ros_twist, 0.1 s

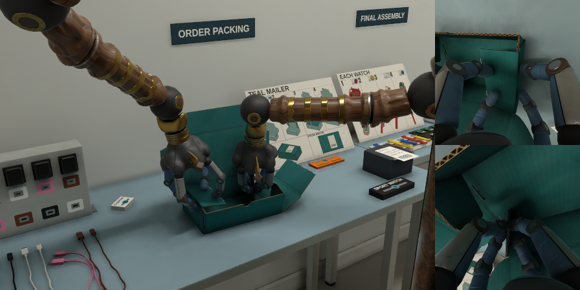R 649 -89 44, 29 -18 -94, 93 27 23, 1, tips 0 -9 177, 11 3 178, 1 11 178, -10 -1 176. L 627 110 82, 3 -27 -96, -64 74 -22, 61, tips 0 43 179, 44 -8 176, 1 -38 174, -40 2 178. Base. Camera -292 558 590, 82 -46 -34, -50 -87 -4

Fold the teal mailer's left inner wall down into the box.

right_twist: {linear: {x: -0.001, y: 0.018, z: 0.003}, angular: {x: -0.03, y: 0.02, z: 0.00}}
right_gripper: {position: 0.000}
right_thumb: {thumb_x: 0.000, thumb_y: 0.000, thumb_z: 0.000}
right_index: {index_x: 0.000, index_y: 0.000, index_z: 0.000}
right_middle: {middle_x: 0.000, middle_y: 0.000, middle_z: 0.000}
right_ring: {ring_x: 0.000, ring_y: 0.000, ring_z: 0.000}
left_twist: {linear: {x: -0.001, y: 0.019, z: -0.002}, angular: {x: -0.02, y: 0.00, z: 0.00}}
left_gripper: {position: 0.042}
left_thumb: {thumb_x: 0.000, thumb_y: -0.021, thumb_z: -0.009}
left_index: {index_x: -0.028, index_y: -0.012, index_z: -0.016}
left_middle: {middle_x: -0.001, middle_y: 0.012, middle_z: 0.001}
left_ring: {ring_x: 0.000, ring_y: 0.000, ring_z: 0.000}
cmd_vel: {linear: {x: 0.003, y: 0.002}, angular: {z: -0.02}}
